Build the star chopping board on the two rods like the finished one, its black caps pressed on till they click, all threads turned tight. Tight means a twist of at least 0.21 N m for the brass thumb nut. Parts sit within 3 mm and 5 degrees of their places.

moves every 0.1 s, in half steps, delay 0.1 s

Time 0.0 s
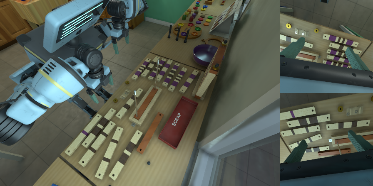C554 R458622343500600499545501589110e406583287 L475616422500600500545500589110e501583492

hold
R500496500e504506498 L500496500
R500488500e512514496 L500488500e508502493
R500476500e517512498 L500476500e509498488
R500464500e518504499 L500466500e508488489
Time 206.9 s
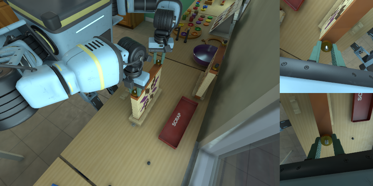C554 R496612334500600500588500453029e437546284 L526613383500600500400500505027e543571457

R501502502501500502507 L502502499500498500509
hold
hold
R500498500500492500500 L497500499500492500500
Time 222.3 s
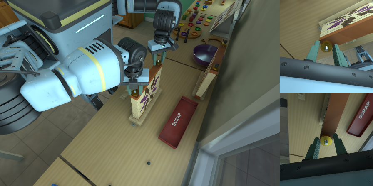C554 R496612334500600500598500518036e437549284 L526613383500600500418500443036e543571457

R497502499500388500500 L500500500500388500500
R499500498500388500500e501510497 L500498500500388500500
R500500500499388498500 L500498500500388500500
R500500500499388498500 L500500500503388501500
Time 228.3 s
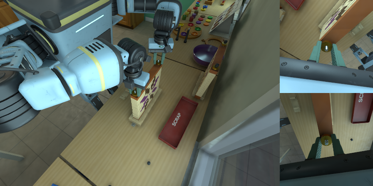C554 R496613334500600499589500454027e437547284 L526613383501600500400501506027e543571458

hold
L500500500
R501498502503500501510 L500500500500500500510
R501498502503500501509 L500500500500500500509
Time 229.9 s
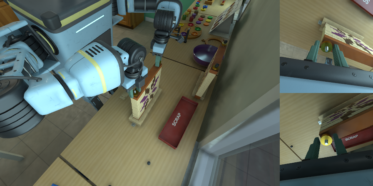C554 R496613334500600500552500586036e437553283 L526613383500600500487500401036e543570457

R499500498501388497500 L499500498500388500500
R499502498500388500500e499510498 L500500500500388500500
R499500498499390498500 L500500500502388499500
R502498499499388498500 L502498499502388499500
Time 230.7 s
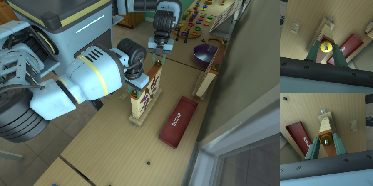C554 R496613334500600500409500541036e438558282 L526614383500600500600500499036e543569457

R500500500499390498500 L500500500500388500500
R500500500499388498500 L503502501501388502500
R502502499500388500500e502508499 L500502500501390502500e500494500
R503500501500388500500 L500500500502388499500
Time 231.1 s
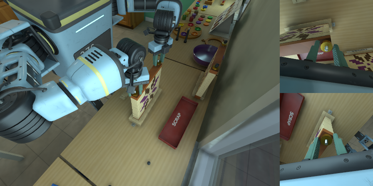C554 R496613334500600500409500459036e438559282 L526614383500600500567500574036e543569458

R501498502501388497500 L500498500502388499500
R501500502501388497500e500506500 L500500500500388500500
R500500500499390498500 L500500500500388500500
R501500502499388498500 L501500502500388500500
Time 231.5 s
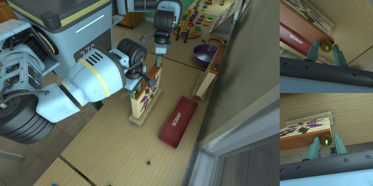C554 R496613334500600500470500404036e438561282 L526613383500600500489500599036e543568458

R499502503500396500500e502506499 L500500500500396500500
R500500500500434500500 L500500500500434500500
hold
hold
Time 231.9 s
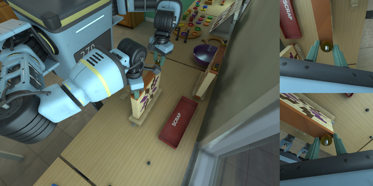C554 R496613334500600500530500405036e438562282 L526614383500600500434500575036e543568458

hold
R500500500500500500464 L500500500500500500464
hold
hold
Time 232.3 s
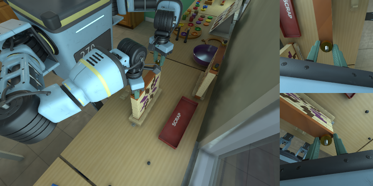C554 R496613334500600500530500405028e438562282 L526613383500600500434500575027e543568458

hold
R501500497500526500500 L500500500500526500500
R501500497500572500500 L500500500500572500500e500496500
R499500498500602500500 L499500498500602500500
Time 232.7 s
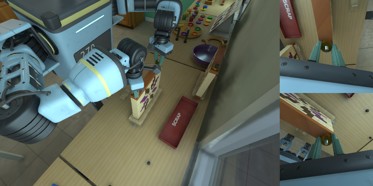C554 R496613334500600500516500401027e438562282 L526614383500600500446500584027e543568458

R499500498501612502500e498490501 L499500498500612500500
R499500498501612502500 L500500500498612501500
R499500498501614502500 L500500500498614501500
R499500498501612502500e500490500 L500500500498614501500e501500502
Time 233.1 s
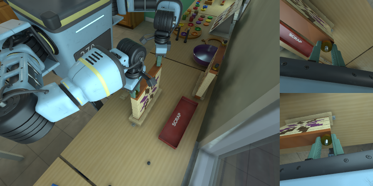C554 R496613334501600500437500422027e438560282 L526614383500600500527500596027e543569457

R499500498502612504500 L500500500498614501500
R499500498502612504500 L500500500498612501500
R499500498501614502500e498490501 L500500500498612501500
R497500499499612503500 L500500500498612501500
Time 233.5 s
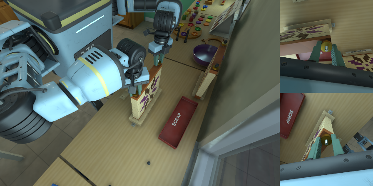C554 R496613334500600500400500496027e437558282 L526614383500600501590499543027e543569457

R498500501499612503500 L498500501498614501500e499498503
R498500501502614504500 L498500501498614501500
R498500501502614504500e499488503 L501500502498614501500
R498500501502614504500 L501500502500614500500
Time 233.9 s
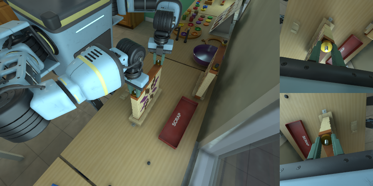C554 R496613334501600500432501573027e437556282 L526614383501600500591500460027e543570457

R499500503502612504500 L501500502500612500500
R499500503502612504500e501486502 L501500502500612500500e501500502
R499500503502614504500 L501500502500614500500
R501500502501614502500 L501500502500614500500
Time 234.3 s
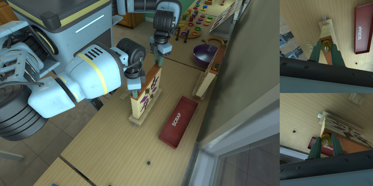C554 R496613334500600499510501600027e437553283 L526614383500600500530500405027e543570457

R501500502503612501500e499488503 L501500502500614500500
R501500502503612501500 L501500502500614500500e500498500
R501500502501614502500 L501500502500614500500
R501500502501614502500 L502500499500588500500
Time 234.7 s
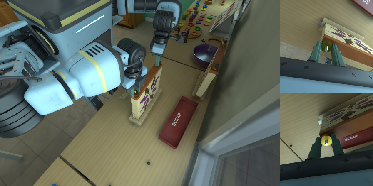C554 R496613334500600499581500558027e437550283 L526614383500600500447500415027e543571457

R503500501503612501500e500488504 L502500499500542500500
R503500501503588501500
R501500502501544502500 L498500501500506500500
R503500501500516500500
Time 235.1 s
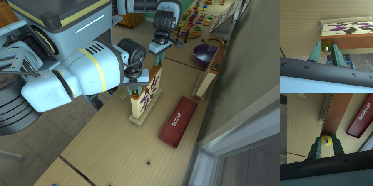C554 R496613334500600500600500493029e437549284 L526614383501600500426500433028e543571457

hold
R502500499
R502500499500502500514 L498500501501502502514
hold
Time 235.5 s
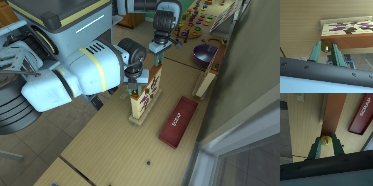C554 R496613335500600500600500491029e437549284 L526614383501600500426501433028e543571457

L500500500500502500500
R500500500
R500488500 L500486500
R500466500 L501462502
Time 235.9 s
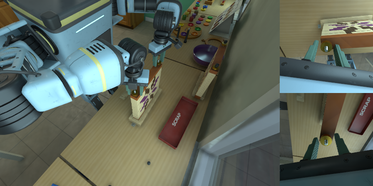C554 R496613334499600500600501490042e437548284 L526614383500600500425500434042e543571457

R501450490501488497500 L503438510500494500500e499460507
R506450474501466497500 L505424522500482500500e496436522
R509470459500448500500 L510438544500464500500e496444548
R514494449500436500500 L520470571500444500500e495476575
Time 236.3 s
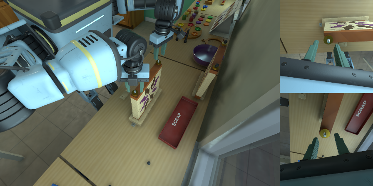C554 R497603331501600500600499507042e434546283 L527599387501600500432500427042e543559463

R516520446498430501500 L525496589501430502500e492500591
R516530446499428498500 L525498593500426500500e484500597
R513546445499430498500 L525500591500426500500
R512560443499430498500e493534488 L524500590500426500500
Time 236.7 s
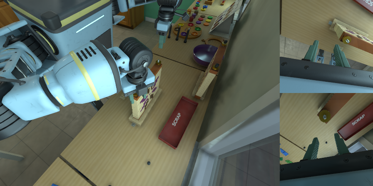C554 R500608319500600501583500556042e432553280 L532598406500600499478500403042e540560484

R515568444499428498500e495536491 L524500590503426501500
R516572446499428498500e498540492 L525500591503428501500
R516576446499430498500e499540494 L526500590500426500500
R512582446497430499500 L525504591500426500500
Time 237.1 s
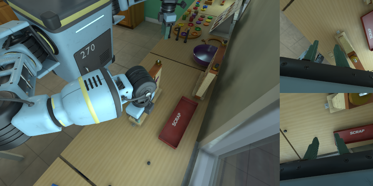C554 R504623307500600501542499591042e431561278 L538598426500600500534500406042e531562503

R513574445499430498500 L524498590502428499500
R512576443499428498500 L524498590503430501500
R515578444499428498500 L519500574501440502500
R515578444499428498500e513536507 L514500551500458500500
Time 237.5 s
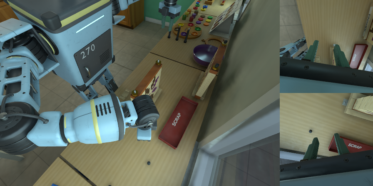C554 R506640295500600501490499599042e432571278 L543598445500600500577500437042e521564518

R515578444499428498500e516534512 L509500529502476499500
R513578445497428499500e518540513
R513576445499430498500e520544516
R513578448499432498500e524546519
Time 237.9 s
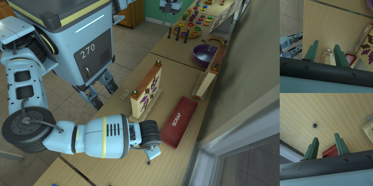C554 R510657283499600500440499580042e436580281 L544598451500600500586500450042e519565520

R515558456498442496500 L500498500
R507542471497460499500
R505522484499476498500
R503508494
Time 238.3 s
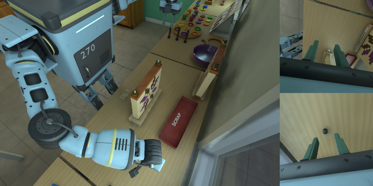C554 R512669274500600500415500553042e440586284 L544598451500600500586500449042e519565520

hold
hold
R498516501498500501488
R498532501
